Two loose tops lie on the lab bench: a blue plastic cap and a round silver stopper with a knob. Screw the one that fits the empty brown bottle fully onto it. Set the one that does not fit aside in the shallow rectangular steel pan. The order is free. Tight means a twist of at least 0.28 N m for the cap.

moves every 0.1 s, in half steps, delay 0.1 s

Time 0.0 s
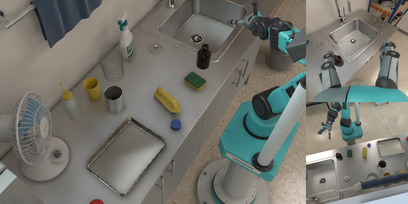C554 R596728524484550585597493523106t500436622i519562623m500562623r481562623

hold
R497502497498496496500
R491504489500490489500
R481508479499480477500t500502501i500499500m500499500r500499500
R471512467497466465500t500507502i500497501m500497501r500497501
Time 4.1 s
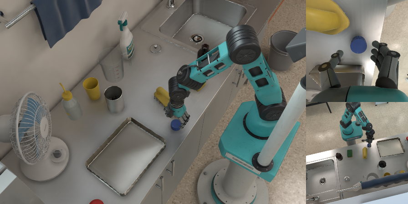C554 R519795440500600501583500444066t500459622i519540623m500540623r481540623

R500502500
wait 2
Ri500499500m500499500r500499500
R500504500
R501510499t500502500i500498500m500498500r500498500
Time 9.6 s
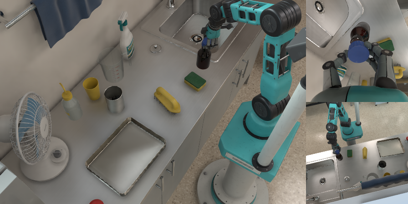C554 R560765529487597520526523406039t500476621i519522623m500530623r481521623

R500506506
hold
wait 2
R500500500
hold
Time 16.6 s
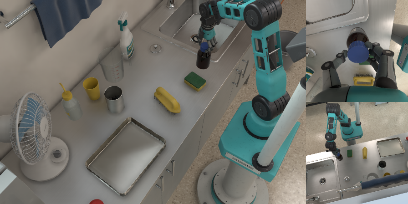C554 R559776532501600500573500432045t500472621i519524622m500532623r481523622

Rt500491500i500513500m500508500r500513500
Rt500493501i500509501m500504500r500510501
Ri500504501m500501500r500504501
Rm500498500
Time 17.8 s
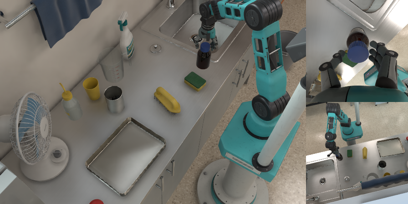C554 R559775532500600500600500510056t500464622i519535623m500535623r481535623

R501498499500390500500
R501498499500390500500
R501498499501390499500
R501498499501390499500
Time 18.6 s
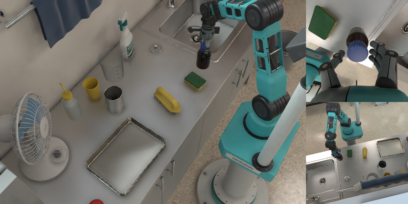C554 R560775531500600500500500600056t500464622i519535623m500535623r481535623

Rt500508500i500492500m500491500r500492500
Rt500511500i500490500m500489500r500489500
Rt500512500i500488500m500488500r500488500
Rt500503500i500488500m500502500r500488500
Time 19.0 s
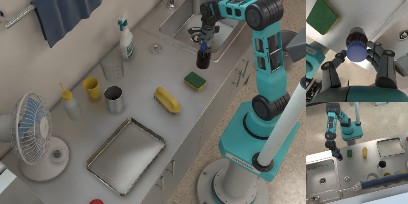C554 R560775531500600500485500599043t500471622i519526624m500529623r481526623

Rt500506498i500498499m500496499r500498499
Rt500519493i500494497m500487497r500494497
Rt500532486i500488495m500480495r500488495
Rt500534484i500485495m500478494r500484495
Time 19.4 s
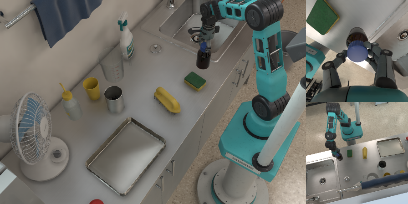C554 R560775531500600500485500599041t500473621i519521623m500529623r481521623

Ri500484495m500476494r500483495
R500504500m500476493
R500510500500502500500
R500512500500514500500i500485495
R500514500499532499500
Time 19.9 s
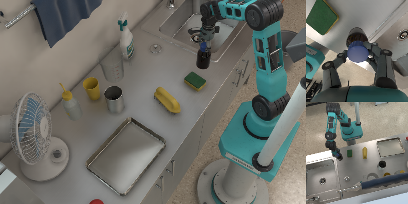C554 R560775531500600501486499599039t500475621i519520622m500529623r481521623

R500516500497558500500
R499516501499580501500
R499520501499588501500t500533485m500479495
R500524500497590500500
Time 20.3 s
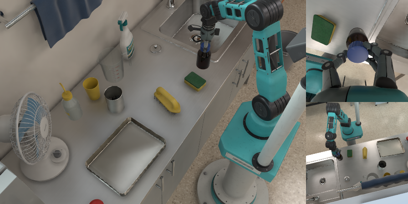C554 R559776531500600501517500599039t500474621i519520622m500529623r481521622

R501528501497590500500
R500532503497592500500
R499536501497592500500
R500538500497590500500
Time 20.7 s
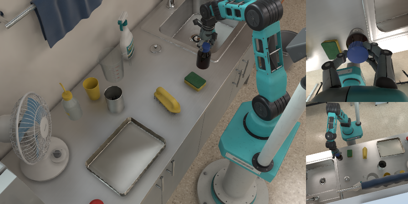C554 R559776532500600501579500561039t500474621i519519622m500529622r481521622

R501540501497590500500
R501540501497588500500
R501540501497570500500
R501538499497548500500
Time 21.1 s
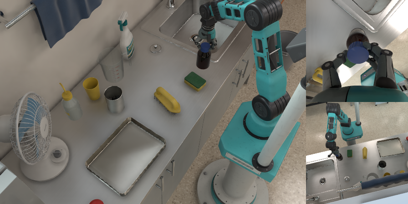C554 R559777532500600501600500500039t500475620i519520621m500529622r481521622

R501538499497526500500
hold
hold
R501526499
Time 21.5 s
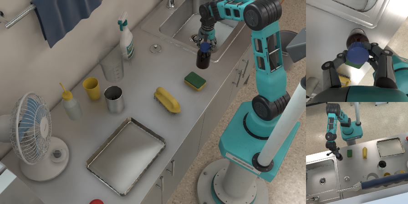C554 R559777532500600501598500479039t500475620i519519621m500529622r481522622

R500516500
R500506500
R500500500
R500498500
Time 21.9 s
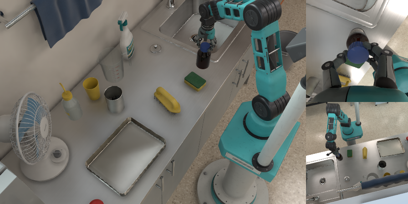C554 R559776532501600501598499479039t500475620i519520621m500529622r481522622

hold
R500500500
hold
Rt500526490i500488497m500478495r500488497
Rt500523494i500499501m500484499r500497500
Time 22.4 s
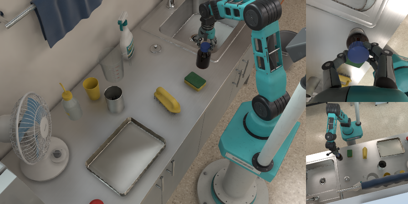C554 R559776532501600500598499478039t500475620i519520622m500530623r481522623

Rt500502504i500518506m500501503r500516505
Rt500478506i500550497m500517503r500548496
Rt500461501i500559486m500529499r500557486
Ri500540487r500544483
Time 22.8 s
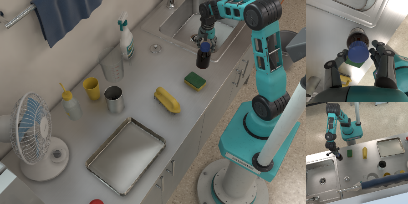C554 R559776532500600500598500478057t500467626i519552626m500540626r481552626

Rt500475495i500517491m500517497
Rt500488496i500510492m500507498r500510492
Ri500507494
Rt500498499i500506495m500499500
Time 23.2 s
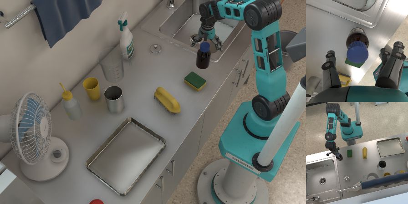C554 R559776532500600500598500478106t500438623i519582612m500562624r481584610

R500494500t500499499m500500499
R497486503t500500499m500499500
R490474505t500502501m500496502
R485466508t500510503i500497503m500484504r500498502
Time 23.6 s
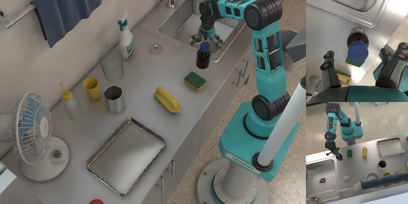C554 R559774533500600500597500478106t500438622i519586609m500561623r481586608

R475462512t500502500i500501500m500497500r500501500
R465466517t500503501i500499500m500496501r500500501
R455476521t500514503i500498501m500480502r500496503
R450484524501498501500t500499498i500501499m500503498r500499500
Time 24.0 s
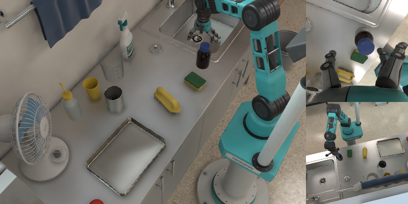C554 R552766536500600500597500478096t500442624i519584610m500553626r481586609

R448494526504494504500t500499498m500505497r500502499
R446500526509490505500t500497497m500509496
R446506526513484507500t500501498m500502498
R447510524516478509500t500505499m500498499
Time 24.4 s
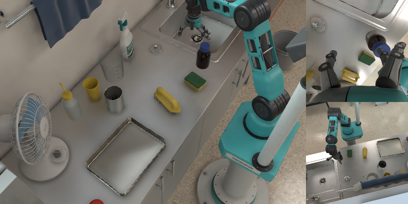C554 R541765542497600505599503483093t500444623i519584611m500552624r481586608

R448514526520476511500t500506499m500496499
R450518524522474512500m500496500
R451522523524472512500m500495500
R453522524527470512500t500503500m500495500
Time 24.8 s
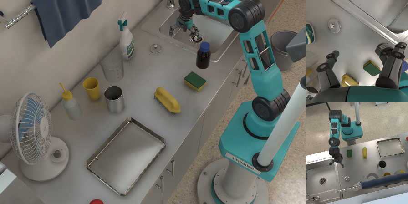C554 R529769547488598518599512504083t500450622i519584610m500548623r481586608

R451524523529470510500m500495500
R453526521529470510500t500504500m500495500
R454530520529468510500t500507500m500495500
R455530521530470509500t500505500m500495500
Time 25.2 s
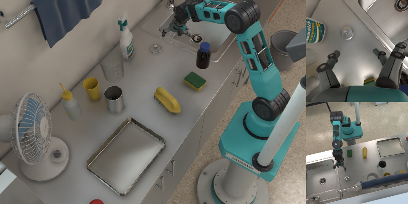C554 R519774553474591533594516529074t500453622i519584610m500542623r481586608

R455534521531472508500t500507500m500495500
R457536520531472508500t500508500m500495500
R460538520530474509500t500508500m500495500
R464542518529476508500t500508500m500495500
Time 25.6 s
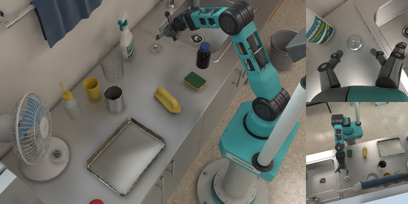C554 R509782557461580546584512552061t500461622i519584610m500537623r481586608

R467546518527480506500t500507500m500495500
R469548515524482506500t500499500m500493499r500499501
R476544511520486505500t500512498i500499500m500474494r500496503
R485536508516490504500t500502500i500502498m500498500r500501500
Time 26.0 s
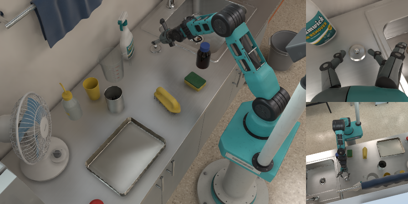C554 R502790561451570552576505565050t500466622i519584610m500531623r481586608

R492528503510492501500t500504500m500503501r500501499
R496520502506496500500i500502498
R499510501i500502498
R499504501501500501500
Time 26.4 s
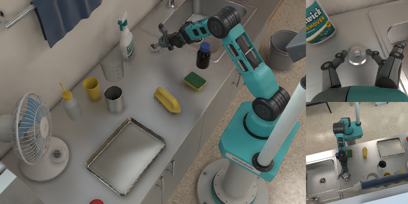C554 R500797562447564555572500569042t500470622i519583612m500527623r481586609

Ri500502498
hold
Ri500504496
hold
Rt500501500m500499500
R500504500t500504500i500504497m500495500r500499501
R499510501t500501500i500504496m500499500r500501500
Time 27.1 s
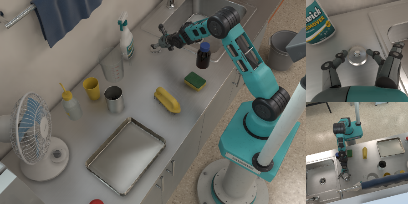C554 R500797562447564555572500569042t500471622i519582612m500528623r481586608

R497516503t500501500m500498500
R499522504t500505499i500501499m500493499r500498502
R500524503t500503500i500502499m500498500r500499501
R499522501t500503500i500501500m500496500
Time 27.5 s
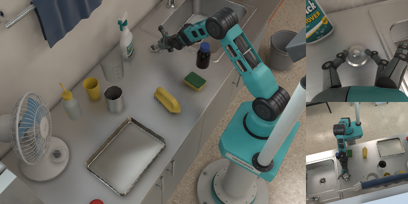C554 R499801563447564555572500569034t500474621i519585609m500522622r481585609

R499516501t500500501m500501501r500501499
R499508501t500502500m500497500
R500504500t500501500m500501500
Rm500501500r500501499
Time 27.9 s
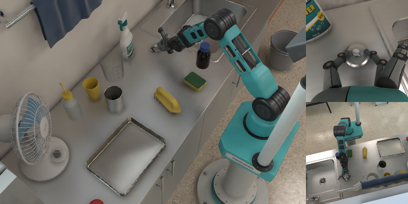C554 R499804563447564555572500569031t500476622i519586609m500521623r481585610

hold
Rt500502500m500499500
Rt500505500m500495500
hold
Rt500505500m500495500
Rt500505500m500495500
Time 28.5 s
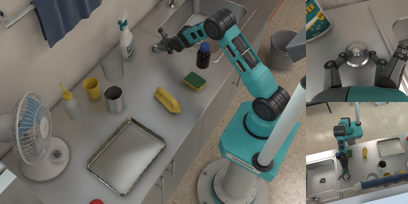C554 R499804563447564555572500569025t500479622i519586609m500519623r481585610

Rt500505500m500496500
Rt500505500m500495500
Rt500502499m500497499
Rt500505498i500498502m500492497r500500499
Rt500508497i500495504m500487495r500497502
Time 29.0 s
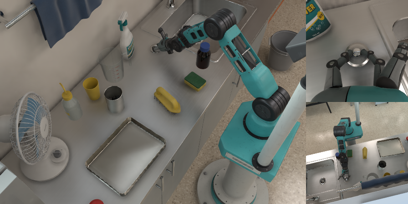C554 R499804563447564555572500569018t500483622i519586609m500515623r481585610

Rt500509497m500486495r500495504
Rt500509497i500495504m500486495r500495504
Ri500495504r500496503
Ri500495504
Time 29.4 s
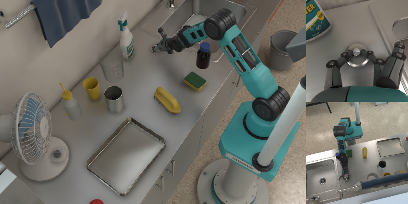C554 R499804563447564555572500569016t500483622i519580613m500514623r481577616

Rt500510497i500494504r500498501
R500498500
R498490496500498500500
R498478487500494500500i500497502r500497502
